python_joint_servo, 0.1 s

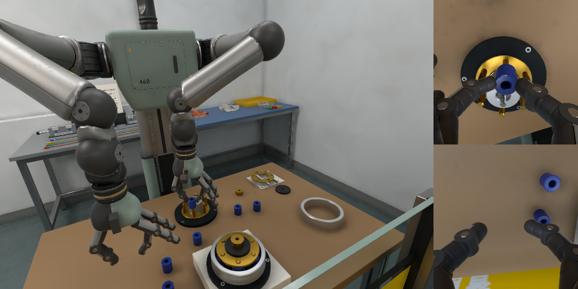R joints 103 27 -128 92 -57 10 64, 561 -186 117, 0 0 -100, 0 100 0, 40, tips 0 -30 145, 23 103 129, 0 28 147, -23 103 129. L joints 95 7 -119 112 -62 -6 -105, 386 6 89, 0 0 -100, -44 -90 0, 18, tips 0 19 144, 23 -78 145, 0 -17 146, -23 -78 145. Torso joints 854. Base. Camera 981 -124 494, -87 33 -36, 38 92 -6
right.servo_j([1.793, 0.466, -2.231, 1.605, -1.000, 0.173, 1.125])
right.gripper.move(0.040)
right.move_thumb(0.000, -0.030, 0.145)
right.move_index(0.023, 0.103, 0.129)
right.move_middle(0.000, 0.028, 0.147)
right.move_ring(-0.023, 0.103, 0.129)
left.servo_j([1.661, 0.128, -2.071, 1.947, -1.078, -0.097, -1.826])
left.gripper.move(0.018)
left.move_thumb(0.000, 0.019, 0.144)
left.move_index(0.023, -0.078, 0.145)
left.move_middle(0.000, -0.017, 0.146)
left.move_ring(-0.023, -0.078, 0.145)
torso.move(0.854)
base.move(0.000, 0.000, 0.000)

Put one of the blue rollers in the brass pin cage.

right.move_middle(0.000, 0.028, 0.146)
left.servo_j([1.640, 0.123, -2.087, 1.928, -1.066, -0.113, -1.840])
left.gripper.move(0.004)
left.move_thumb(0.000, -0.002, 0.135)
left.move_middle(0.000, 0.015, 0.129)
left.move_ring(-0.023, -0.077, 0.145)
